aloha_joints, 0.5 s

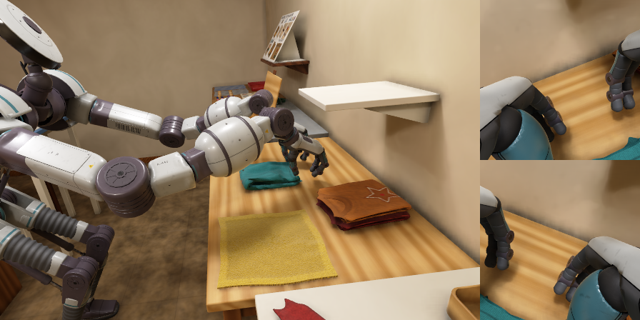R joints 106 26 -58 63 56 -63 36, 1032 -133 50, -1 26 -97, 100 0 -1, 41, tips 22 27 153, 30 89 154, 6 89 154. L joints 98 7 -34 60 31 -73 32, 1033 -9 52, 0 -27 -96, -100 1 0, 40, tips 21 -28 153, 30 -88 155, 6 -88 155. Torso joints 289. Base. Camera 763 -1008 493, 5 92 -40, 99 -8 -7
[1.714, 0.115, -0.602, 1.043, 0.541, -1.267, 0.560, 0.34, 0.021, -0.028, 0.153, 0.030, -0.088, 0.155, 0.006, -0.088, 0.155, 1.854, 0.455, -1.008, 1.100, 0.976, -1.103, 0.620, 0.34, 0.022, 0.027, 0.153, 0.030, 0.089, 0.154, 0.006, 0.089, 0.154, 0.289, 0.000, 0.000, 0.000]

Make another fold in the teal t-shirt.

[1.727, 0.136, -0.612, 1.117, 0.555, -1.330, 0.597, 0.34, 0.021, -0.027, 0.153, 0.030, -0.088, 0.155, 0.006, -0.089, 0.155, 1.876, 0.479, -1.003, 1.169, 0.979, -1.157, 0.658, 0.35, 0.021, 0.027, 0.153, 0.030, 0.088, 0.154, 0.006, 0.088, 0.154, 0.289, 0.000, 0.000, 0.000]
